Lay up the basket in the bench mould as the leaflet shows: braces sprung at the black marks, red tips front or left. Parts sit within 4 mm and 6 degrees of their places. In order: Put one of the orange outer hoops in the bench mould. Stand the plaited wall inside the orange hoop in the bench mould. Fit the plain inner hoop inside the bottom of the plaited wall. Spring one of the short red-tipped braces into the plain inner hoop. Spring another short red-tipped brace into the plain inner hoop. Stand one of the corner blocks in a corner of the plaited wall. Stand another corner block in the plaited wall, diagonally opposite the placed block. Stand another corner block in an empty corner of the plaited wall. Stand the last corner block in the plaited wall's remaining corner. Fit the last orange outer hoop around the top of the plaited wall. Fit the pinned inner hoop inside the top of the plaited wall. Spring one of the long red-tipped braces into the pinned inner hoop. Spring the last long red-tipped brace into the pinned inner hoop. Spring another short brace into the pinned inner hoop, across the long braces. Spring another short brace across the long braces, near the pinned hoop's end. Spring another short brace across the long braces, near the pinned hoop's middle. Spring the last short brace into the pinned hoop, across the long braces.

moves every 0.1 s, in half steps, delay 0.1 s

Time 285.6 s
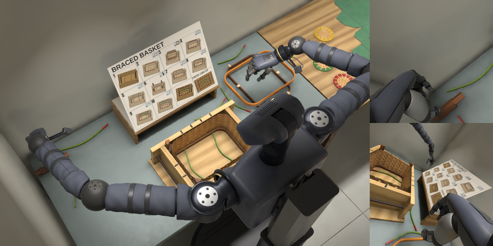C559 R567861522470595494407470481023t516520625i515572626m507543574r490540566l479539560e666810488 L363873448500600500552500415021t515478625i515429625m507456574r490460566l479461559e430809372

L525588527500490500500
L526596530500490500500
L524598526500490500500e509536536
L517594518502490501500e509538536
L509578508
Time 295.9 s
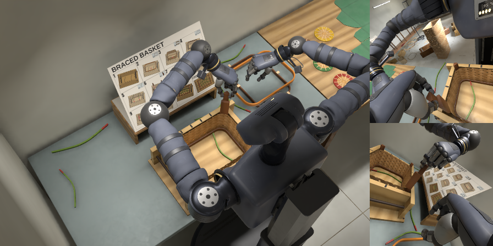C559 R567861522470595494407470481023t516520625i515572626m507543574r490540566l479539560e666810488 L535846490501599483401503517006t515467624i516437625m507455563r490457556l479461553e472802439

L501504503505500499500
L500502507507500500500
L502504508508500498500
L502506508
L501508503
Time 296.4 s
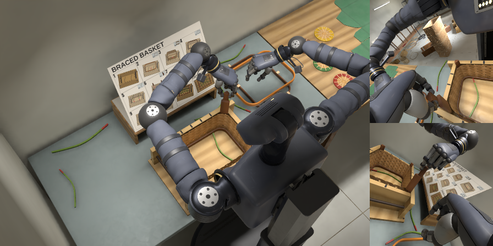C559 R567861522470595494407470481023t516520625i515572626m507543574r490540566l479539560e666810488 L536847492502599489402504517006t515467624i516437625m507455563r490457556l479461553e470802438

L500508500
L499506497495500501500
L499506497492500502500
L501508498
L500510500
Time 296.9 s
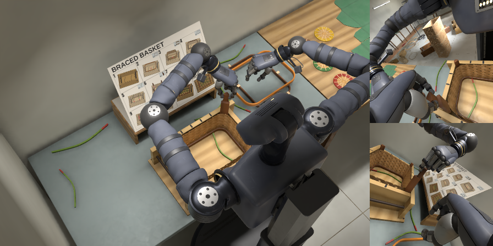C559 R567861522470595494407470481023t516520625i515572626m507543574r490540566l479539560e666810488 L536849492501599486401504517006t515467624i516437625m507455563r490457556l479461553e471804439

L498508499
L498504499
hold
hold
L501532503e502510501
L501566503
